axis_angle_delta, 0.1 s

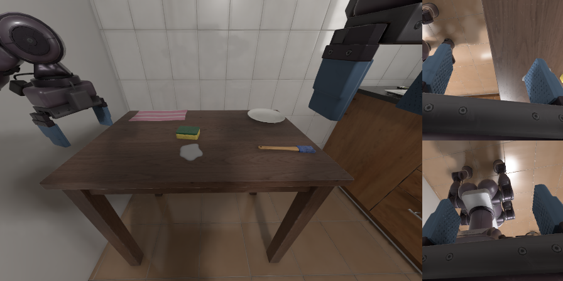R 527 -175 1067, 0 0 -100, 0 -100 0, 94. L 690 298 950, -1 -1 -100, 95 -33 0, 94. Camera 386 -1 1114, 84 -1 -55, -2 -100 0

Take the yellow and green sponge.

right position: 0.0 0.0 -0.1; rotation: 0.60 0.66 0.46 0.1
left position: 3.1 -2.7 -1.2; rotation: -0.20 -0.11 0.97 1.6
